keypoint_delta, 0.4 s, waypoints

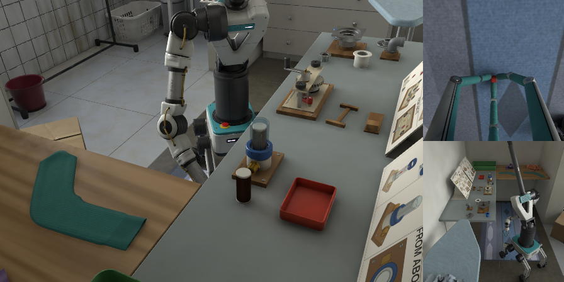R 23 1352 1178, 0 100 0, -52 0 85, 13, tips 0 -13 199, 11 7 199, -11 7 199. Base. Camera 1377, -3 56 83, 100 5 0

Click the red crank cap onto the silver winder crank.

R500479499492501511505501490t500506498i492495497m508495497 B501500500
